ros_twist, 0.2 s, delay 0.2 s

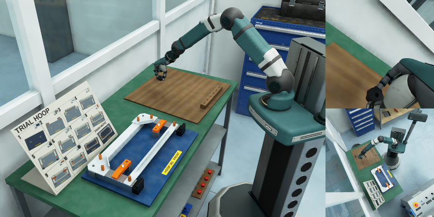R 411 -568 927, 0 0 -100, 51 -86 0, 17, tips 15 24 124, 15 67 125, 6 44 63. Base. Camera 896 926 1746, -27 -79 -55, -95 31 1

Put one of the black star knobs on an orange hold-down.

twist: {linear: {x: 0.149, y: 0.236, z: 0.001}, angular: {x: 0.02, y: -0.02, z: 0.40}}
gripper: {position: 0.001}
thumb: {thumb_x: 0.000, thumb_y: 0.000, thumb_z: 0.000}
index: {index_x: 0.000, index_y: 0.000, index_z: 0.000}
middle: {middle_x: 0.000, middle_y: 0.000, middle_z: 0.000}
cmd_vel: {linear: {x: 0.000, y: 0.000}, angular: {z: 0.00}}
